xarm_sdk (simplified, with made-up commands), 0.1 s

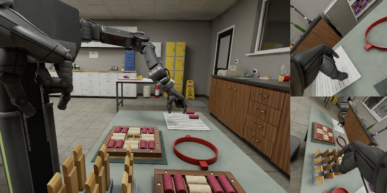R 452 -300 243, 0 1 -100, 34 94 1, 15, tips 12 20 104, 13 60 105, 5 36 62, -9 34 55, -18 32 50. L 569 240 88, 0 -1 -100, -95 -31 0, 36, tips 13 -6 104, 12 -72 105, 5 -36 62, -8 -34 55, -17 -33 50. Base. Camera 652 -443 301, -33 92 -21, 94 34 2
right.set_servo_cartesian([451.8, -300.3, 242.8, 179.7, 0.0, 159.9])
right.set_gripper_position(163)
right.move_thumb(12.3, 19.8, 104.0)
right.move_index(12.8, 59.8, 105.0)
right.move_middle(5.5, 36.0, 62.1)
right.move_ring(-8.6, 34.1, 54.9)
right.move_little(-18.1, 32.5, 49.8)
left.set_servo_cartesian([568.9, 239.7, 88.1, 179.8, -0.3, -71.7])
left.set_gripper_position(381)
left.move_thumb(12.9, -5.6, 104.4)
left.move_index(12.2, -72.3, 105.3)
left.move_middle(5.1, -36.4, 62.4)
left.move_ring(-8.1, -33.6, 55.3)
left.move_little(-17.5, -33.1, 49.9)
base.move(0.0, 0.0, 0.0)

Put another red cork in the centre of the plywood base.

right.set_servo_cartesian([451.8, -300.0, 242.6, 179.8, -0.1, 159.9])
right.move_thumb(12.5, 20.3, 104.0)
right.move_index(12.8, 59.7, 105.0)
right.move_middle(5.5, 36.1, 62.2)
right.move_ring(-8.6, 34.2, 55.0)
right.move_little(-17.5, 32.5, 49.2)
left.set_servo_cartesian([598.7, 302.6, 87.4, 180.1, -0.2, -71.6])
left.set_gripper_position(383)
left.move_index(12.3, -72.5, 105.3)
left.move_middle(5.1, -36.4, 61.9)
left.move_little(-17.3, -33.1, 50.0)
base.move(-0.2, 0.0, 0.0)
